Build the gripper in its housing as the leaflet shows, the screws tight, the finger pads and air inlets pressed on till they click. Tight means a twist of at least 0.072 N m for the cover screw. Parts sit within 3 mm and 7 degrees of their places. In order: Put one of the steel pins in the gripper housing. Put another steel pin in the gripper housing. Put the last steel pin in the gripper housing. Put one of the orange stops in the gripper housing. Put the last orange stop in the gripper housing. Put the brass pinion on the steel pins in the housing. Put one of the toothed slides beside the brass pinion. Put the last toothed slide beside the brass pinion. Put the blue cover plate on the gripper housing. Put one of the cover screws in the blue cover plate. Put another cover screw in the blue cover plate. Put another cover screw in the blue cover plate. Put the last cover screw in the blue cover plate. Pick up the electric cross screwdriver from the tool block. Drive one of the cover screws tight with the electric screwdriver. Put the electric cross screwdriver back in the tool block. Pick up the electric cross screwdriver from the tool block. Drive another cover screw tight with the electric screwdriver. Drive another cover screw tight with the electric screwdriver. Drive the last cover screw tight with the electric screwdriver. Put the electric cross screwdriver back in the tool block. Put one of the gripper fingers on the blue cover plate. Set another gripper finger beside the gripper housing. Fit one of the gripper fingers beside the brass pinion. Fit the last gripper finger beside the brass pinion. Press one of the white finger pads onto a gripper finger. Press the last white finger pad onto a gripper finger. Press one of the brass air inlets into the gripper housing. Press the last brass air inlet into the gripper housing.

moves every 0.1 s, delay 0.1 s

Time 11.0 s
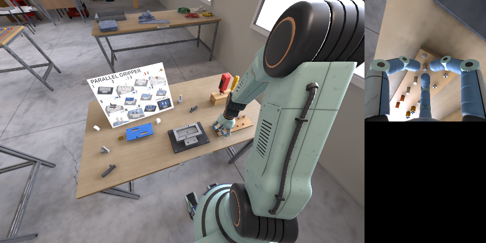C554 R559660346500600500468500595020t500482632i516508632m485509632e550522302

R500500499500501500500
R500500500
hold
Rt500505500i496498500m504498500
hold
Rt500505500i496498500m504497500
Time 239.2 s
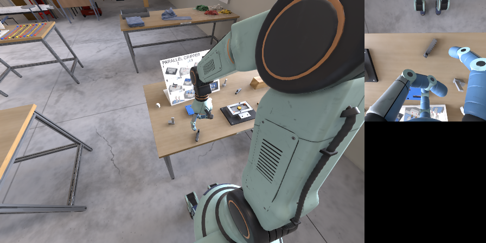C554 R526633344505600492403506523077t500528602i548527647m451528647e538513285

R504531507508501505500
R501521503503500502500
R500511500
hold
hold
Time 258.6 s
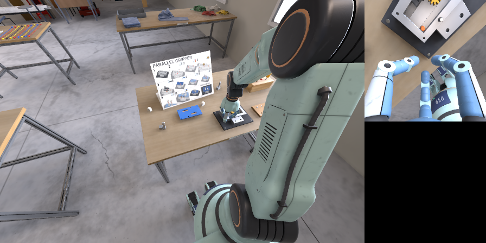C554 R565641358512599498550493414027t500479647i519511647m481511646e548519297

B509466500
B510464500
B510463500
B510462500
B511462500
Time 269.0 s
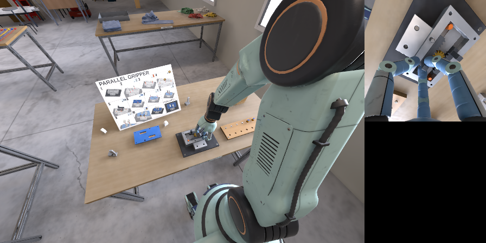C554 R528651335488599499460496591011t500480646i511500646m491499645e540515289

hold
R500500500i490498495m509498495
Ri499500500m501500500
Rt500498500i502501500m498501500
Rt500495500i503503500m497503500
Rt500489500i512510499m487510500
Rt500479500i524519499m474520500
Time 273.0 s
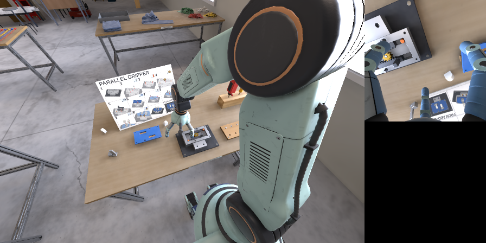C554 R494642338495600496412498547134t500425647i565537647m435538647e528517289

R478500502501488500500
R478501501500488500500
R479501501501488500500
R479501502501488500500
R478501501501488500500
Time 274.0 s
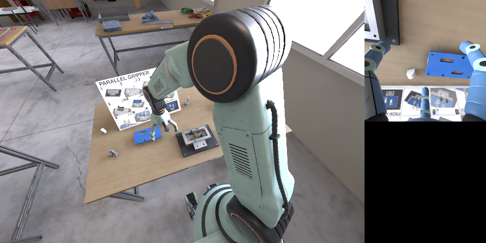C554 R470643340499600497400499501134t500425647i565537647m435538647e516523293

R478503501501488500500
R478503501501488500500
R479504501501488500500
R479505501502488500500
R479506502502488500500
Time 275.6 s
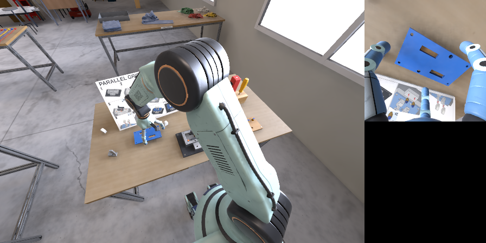C554 R454654342500600500405500468134t500425647i565537647m435538647e503533298

R501512500
R501506500
R500502500
hold
hold
Rt500508500i492496500m508495500
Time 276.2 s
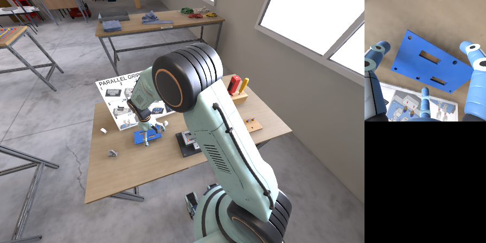C554 R454658343500600500405500468134t500425647i565537647m435538647e501536300

Rt500512501i484491502m516490502
Rt500511500i484491501m516490501
Rt500509500i485492500m515491500
Ri490494499m510494499
Ri491495498m509496498
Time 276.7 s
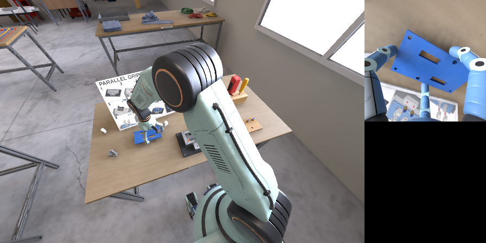C554 R454658343500600500405500468099t500438647i548528648m452527648e501536300

Rt500506498i488493497m513494497
Rt500510497i486494497m514494497
Rt500512497
Rt500512500m513495499
Rt500508502i487496499m513496499
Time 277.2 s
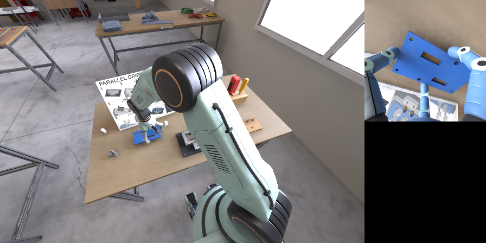C554 R454658343500600500405500468093t500444644i548525646m453525646e501536300

Rt500503505
R500499500
R500494500
R502489500t500495498
R511483500t500492495
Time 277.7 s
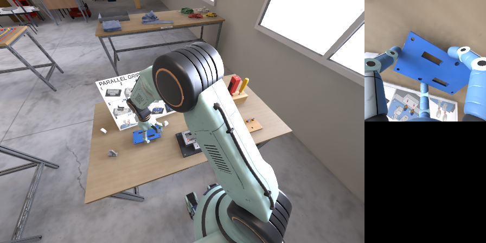C554 R454656343500600501405500468093t500444649i548525646m453525646e502536300

R523478499t500490493
R536478499t500496497
R546481499t500502501m513498499
R551486498t500505503
R553489498
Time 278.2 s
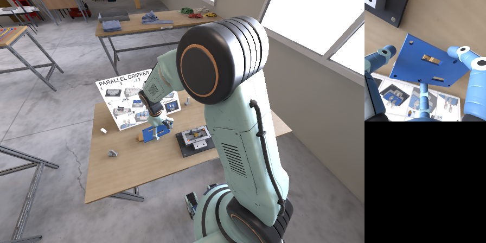C554 R474646342500600501405500468096t500438645i548524646m453524646e516523294

R553490498499501499500
R553492498
R553494499
R553495499
R553497499
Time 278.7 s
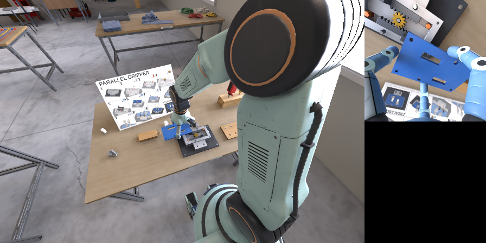C554 R504642340500600500405500469095t500440646i548524646m453524646e531516288

R551499499
R545502499
R535505499
R520508500
R508510499
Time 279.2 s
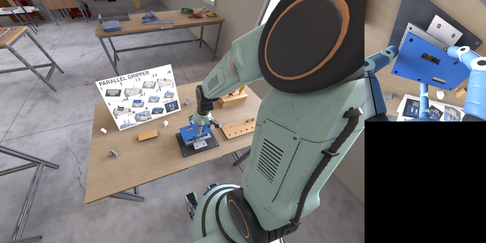C554 R525644339500600499405500469095t500440646i548524646m453524646e538514286

R501506500
hold
hold
hold
R501501500499500502500
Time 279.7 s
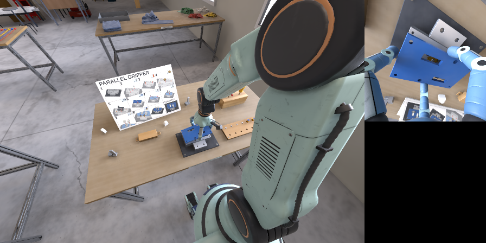C554 R525645339500600500405500469095t500440646i548524646m453524646e537514287

R502503501498500505500
R503506501497499509500
R504507501497499511500
R503509502498500508500
R502512501499500504500
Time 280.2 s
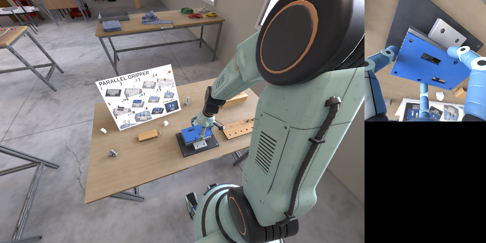C554 R526648340487599495406486469095t500440646i548524646m453524646e540516291

R501512500500500502500
R500509500
R500507500
R500506500
R500504500
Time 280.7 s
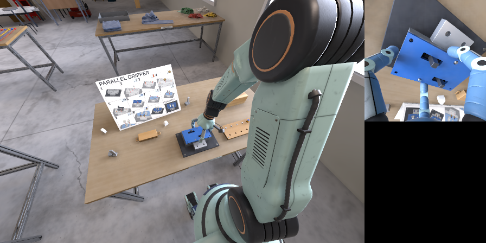C554 R526654340485599495406484469095t500440646i548524646m453524646e540519297

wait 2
R500501500t500499501i489497500m510498500
Rt500494502i498502503m502503503
Rt500487502i510510504m489510504
Rt500483500i520515501m480515501
Rt500484499i521514499m479514499
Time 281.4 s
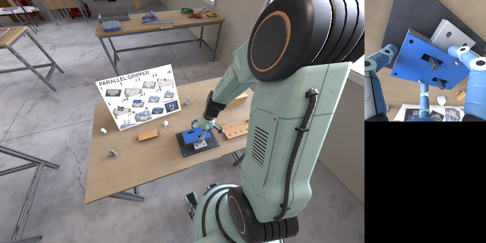C554 R526655340485599495406484469111t500431648i553530649m447530649e540519297

hold
hold
hold
hold
R500492500t500513500i490494500m510494500
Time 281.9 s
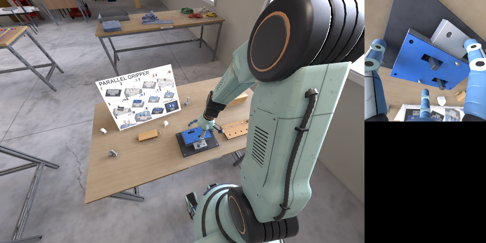C554 R526655340485599495406484469142t500418647i571541647m429541647e540519297

R500485500
R502481500500502500500i491495499m508495499
R505480501500505500500t500507499i492496499m507495499
R507485502500508499500t500506499i491495499m508495499
R509492503500510499500t500505500i490494500m509494500
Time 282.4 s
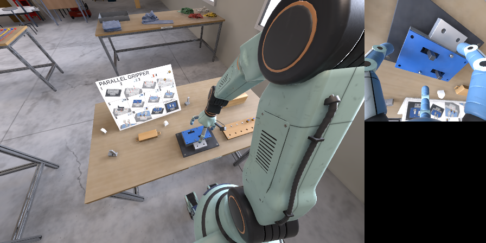C554 R528646340485599496405484474118t500433647i558534647m442534647e541515290

R510495503500511499500t500506500i490494500m510494500
R510496503500511499500t500507500i490494500m511494500
R510497503500511499500t500508500i490494500m510494500
R510498503500511498500t500508500i490494499m510494499
R509498502500511498500t500508500i490494495m510494495
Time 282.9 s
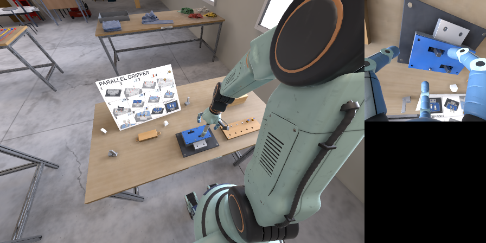C554 R533644342486599499401486492091t500442646i545526647m455526647e543514288

R509498503500511499500t500508500i490494491m511494491
R510499503500510499500t500508500i488493487m512493487
R510499503500510499500t500512494i490494490m510494490
R510499503499511499500t500512491i490495494m510495494
R510500503499511499500t500511489i491495498m509495498
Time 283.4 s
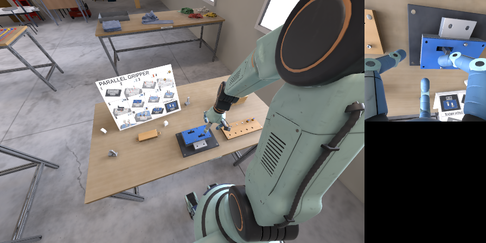C554 R538643343488599502401488512056t500455646i527516634m472516634e544514287

R510500503500511499500t500512491i490494500m510494500
R510500503500511498500t500510494i496497500m504497500
R510500502500511498500t500508497i496497500m504497500
R510500503500511499500t500505499m503499500
R509500503499510499500t500504500i498499500
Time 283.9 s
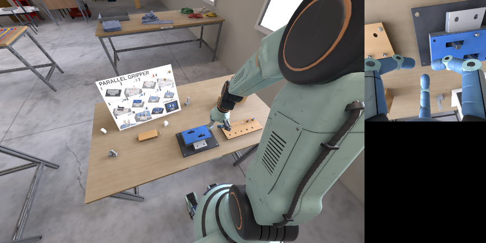C554 R545643345491600503407491535028t500474632i517510633m483510633e545514287

R509501503499510499500t500504500
R510501503500511499500t500506500i499500500
R510501502500511499500t500505500
R510501502499511499500t500501500i497499499m502498499
R510501503499511499500t500504497i492495495m508495495
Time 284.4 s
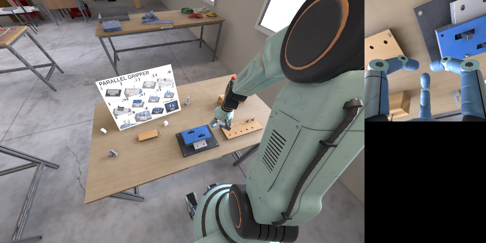C554 R549643346493600504415492552021t500480632i515509633m485509633e546514288

R510502503499511499500t500502499i497498498m503498498
R509502503499511499500t500502501i502501501m498501501
R509502503499511499500t500500502
R510502503499511499500
R510502503499510499500
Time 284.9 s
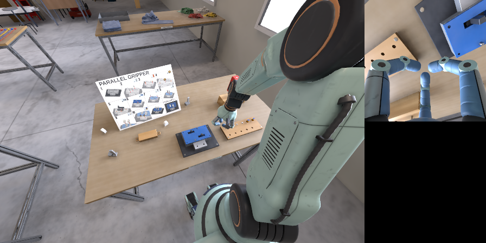C554 R555644348496600503428495569016t500483632i513508632m487508632e548515291

R510503503500510499500
R510503503500511499500
R510503503499511499500
R510504503499511499500
R510505503499511499500
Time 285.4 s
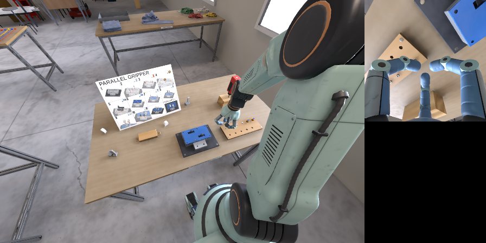C554 R561646349498600502445497584018t500483633i515509632m485508632e550517294

R509506503499511499500
R509507503499511499500
R510510503499511499500
R510513503499510500500
R507515502499507500500
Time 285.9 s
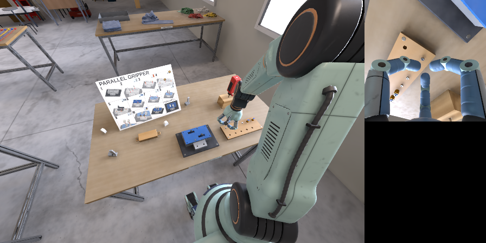C554 R567650351500600500464500593018t500483633i515509632m485508632e553520299

R503514501
R501509500
hold
hold
hold
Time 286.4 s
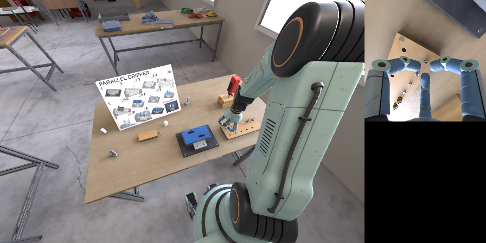C554 R568655351500600500468500595018t500483633i515509632m485508632e553522302

R500505501500501500500
R500511502
R500513501
R500512500501500499500
R500507500
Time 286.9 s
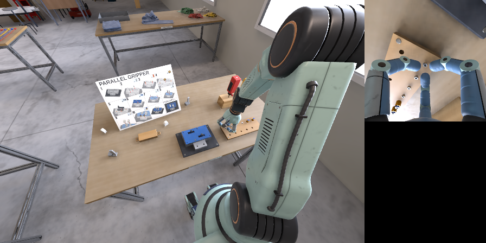C554 R568659352500600500469500595018t500483633i515509632m485508632e554524305

R499502500500500500500
hold
R500500500
Rt500506500i496498500m504498500
hold
Ri496498500m504498500
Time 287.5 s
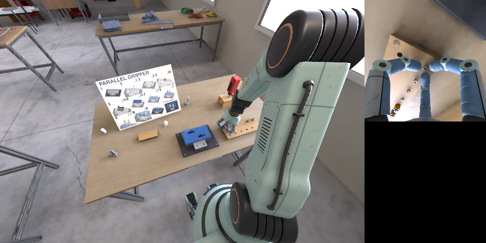C554 R568661352500600500469500595015t500485633i514508633m487508633e554525306

Rt500505500i496497500m504497500
Rt500505500i496497500m504497500
Rt500505500i496497500m504497500
Rt500505500i496498500m505498500
Rt500501498i497499498m503499498
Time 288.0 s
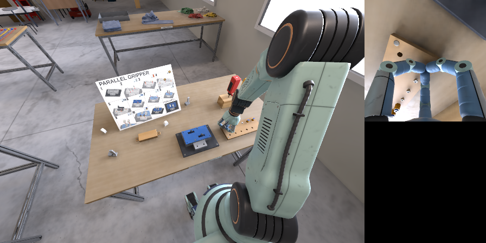C554 R568661352500600500469500595003t500492634i509505634m491505634e554525306

Rt500503496i495497495m505497495
hold
R500500500t500503498m505498496
R500495500
R500490500
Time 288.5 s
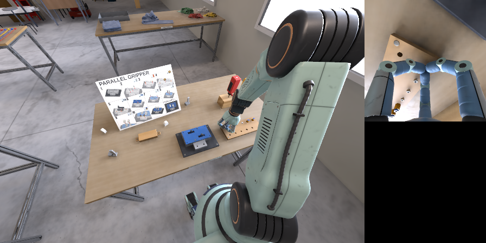C554 R568660352500600500469500595003t500492633i509505633m491505633e554525306

R499484499
R495479498
R483474493
R471472487
R461476481
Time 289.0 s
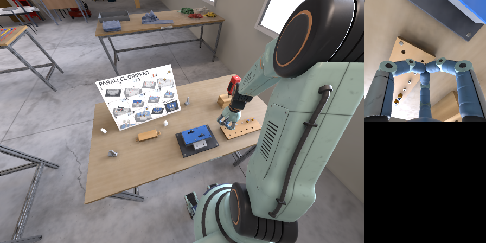C554 R561648349500600500469500595003t500492633i509505633m491505633e549517295

R455482478
R452487478
R451492478
R450496477
R450498477
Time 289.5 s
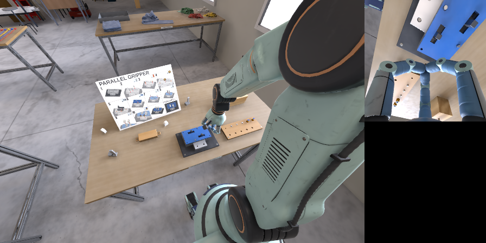C554 R537641338501600501469500595003t500492633i509505633m491505633e542512283

R451501477
R451504478
R454509479
R461514482
R475516489
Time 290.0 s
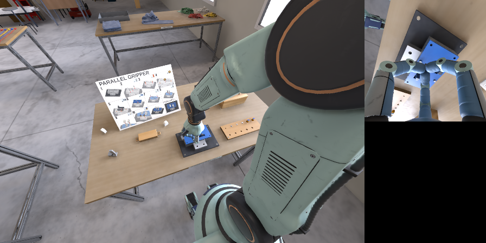C554 R509645325501600501469500595003t500492633i509505633m491505633e534512280

R490514495
R497509498
hold
hold
hold
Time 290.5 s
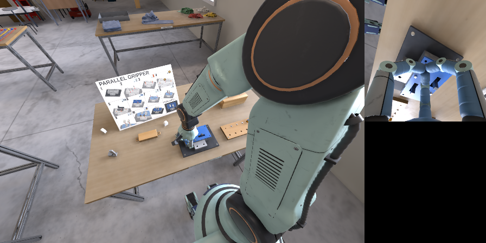C554 R507648324501600500469500595003t500492633i509505633m491505633e532513283

R501503501499499501500
R501507501
R500508501
R500506500
R500506500
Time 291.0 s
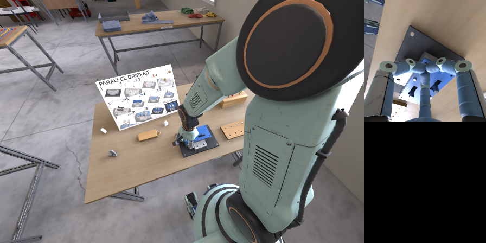C554 R507651324500600499468500595003t500492633i509505633m491505633e531515285

R500505500
R500503500
hold
hold
hold
Rt500502499i497499498m502499499
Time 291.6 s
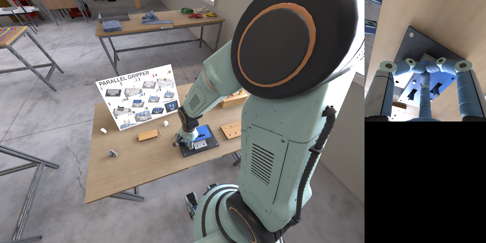C554 R507653324500600499468500595003t500492633i509505633m492505632e530515287

Rt500500499i499500500m500499500
Rt500498500i502501500m498501500
Rt500495500i504502500m496502500
Rt500491500i507504500m493504500
Ri505503500
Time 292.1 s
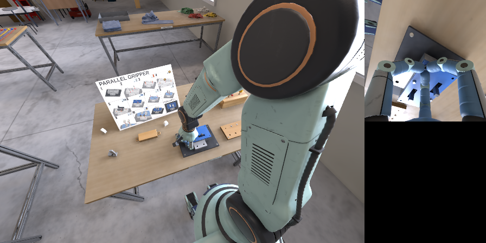C554 R507653324500600499468500595008t500488633i511506633m490506632e530515287

hold
hold
R500497500
R500490500
R500484500
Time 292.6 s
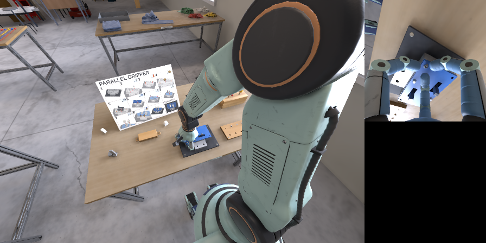C554 R507651324500600499468500595019t500482633i516508633m485508633e531514285

R500479500
R504482502
R512491505
R523498511
R535501517
